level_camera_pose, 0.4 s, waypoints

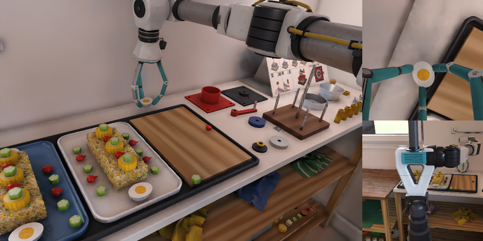R -81 416 808, -2 100 4, 52 4 -86, 40, tips 0 -26 199, 23 13 200, -24 14 199. Camera 458, 4 51 86, 100 -9 0
R480604452498600504552504414040t500500500i500500500m500500500

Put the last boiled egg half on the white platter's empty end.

R474602446486597518578522442025t500503499i493496498m505498499
